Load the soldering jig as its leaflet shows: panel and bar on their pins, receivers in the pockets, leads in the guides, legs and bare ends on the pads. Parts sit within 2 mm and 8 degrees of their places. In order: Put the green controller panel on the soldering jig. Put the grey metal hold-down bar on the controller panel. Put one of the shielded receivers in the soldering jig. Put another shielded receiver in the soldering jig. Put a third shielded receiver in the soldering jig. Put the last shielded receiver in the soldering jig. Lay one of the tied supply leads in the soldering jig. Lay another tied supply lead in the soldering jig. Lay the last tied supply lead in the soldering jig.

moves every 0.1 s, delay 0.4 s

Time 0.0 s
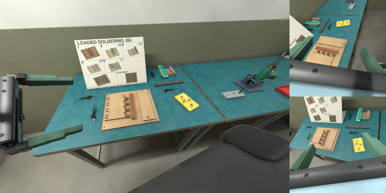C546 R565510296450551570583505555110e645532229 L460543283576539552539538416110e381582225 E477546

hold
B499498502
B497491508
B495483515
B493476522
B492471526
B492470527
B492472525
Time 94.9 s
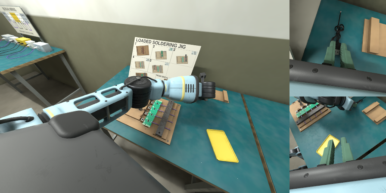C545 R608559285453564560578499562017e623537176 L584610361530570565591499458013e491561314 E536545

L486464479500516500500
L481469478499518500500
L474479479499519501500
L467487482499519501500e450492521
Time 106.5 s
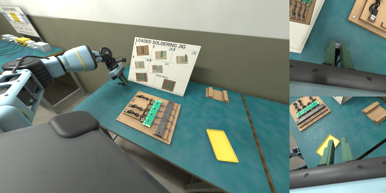C545 R608559285453564560578499562017e623537176 L471602377552585488478499403013e394548323 E536545

L502495492500481500500
L503496492500481500500
L503496492500481500500
L503496492499481500500
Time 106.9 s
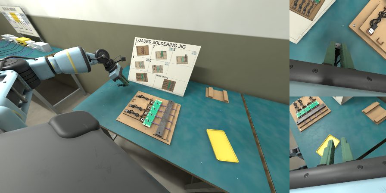C545 R608559285453564560578499562017e623537176 L472600374554584503507500400013e387546318 E536545

L503495492499481499500
L503496492500481500500
L503497492500481500500
L503497493500481500500
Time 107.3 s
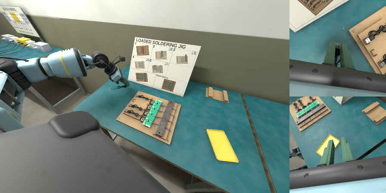C545 R608559285453564560578499562017e623537176 L473598370550585519535500406013e383545315 E536545

L503497493499481500500
L504497492499481500500
L504498492500481500500
L503498492500481500500e511498509
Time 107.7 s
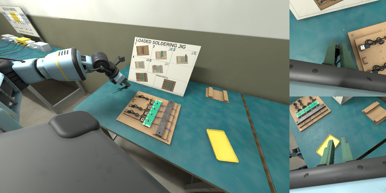C545 R608559285453564560578499562017e623537176 L475596367543584532560500420013e382545314 E536545

L503498492500480500500
L503498492500480500500
L503500492499481501500
L503499493499481501500
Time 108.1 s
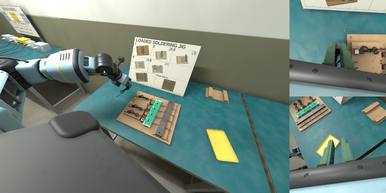C545 R608559285453564560578499562017e623537176 L476595364532584543581500441013e384545316 E536545

L503499492500481500500
L503499492500481500500
L503499492500481500500
L504500493500481500500
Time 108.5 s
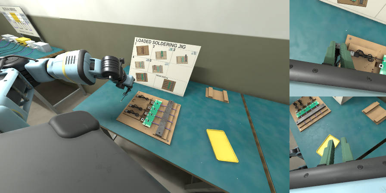C545 R608559285453564560578499562017e623537176 L477594360517585550594500467013e390545321 E536545

L504501493500481500500e523500511
L503500492499481500500e523499510
L503500492500480500500e524499510
L503501492500480501500e524504509
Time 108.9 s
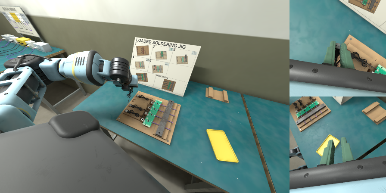C545 R608559285453564560578499562017e623537176 L478593357502585553600500495013e399547326 E536545

L503500493500481500500e523503507
L503501492500481500500e521494507
L503502492500481500500e522490506
L504500492500481500500e520487505
